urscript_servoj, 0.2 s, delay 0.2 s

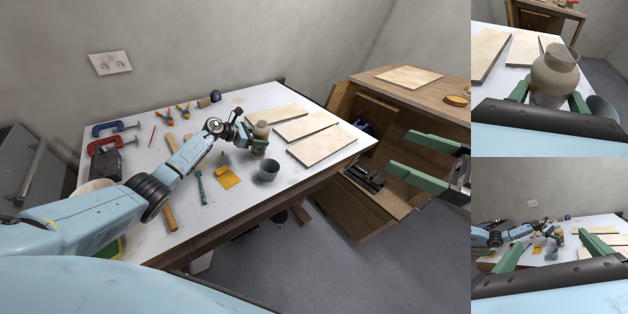R joints 8 27 19 126 -85 71 -38, 410 -219 305, 51 86 -7, 86 -51 4, 110. L joints 39 12 -22 62 -98 52 -65, 633 71 93, 48 -81 -35, -86 -51 0, 64. Torso joints 374. Camera 98 23 527, 66 20 -72, 29 -96 0
servoj([0.1335, 0.4687, 0.3247, 2.2055, -1.4755, 1.2412, -0.6655]) # right
rq_move(0) # right
servoj([0.6747, 0.2148, -0.3896, 1.0900, -1.7184, 0.9101, -1.1301]) # left
rq_move(106) # left
set_torso([0.374])

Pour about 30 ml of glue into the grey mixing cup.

servoj([0.1326, 0.4684, 0.3254, 2.2057, -1.4750, 1.2413, -0.6663]) # right
servoj([0.6689, 0.2398, -0.4053, 1.1922, -1.7692, 0.9113, -1.0841]) # left
rq_move(129) # left
